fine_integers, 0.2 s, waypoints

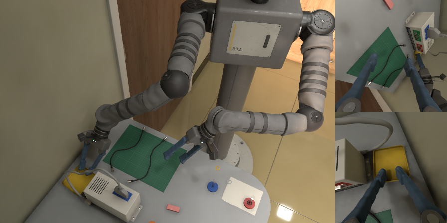R 575 -608 26, 62 -32 -72, -46 -89 0, 24. L 513 -247 117, 26 -60 -76, 29 -70 65, 72. Camera 1095 -202 1154, -61 -8 -79, -14 99 1
57462,-60829,2600,26810,-6511,10899,2362,51313,-24669,11749,23969,4747,1895,7158

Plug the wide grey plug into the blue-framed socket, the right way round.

56774,-60410,5500,26809,-6513,10901,2362,51294,-24668,11756,23967,4748,1894,7158
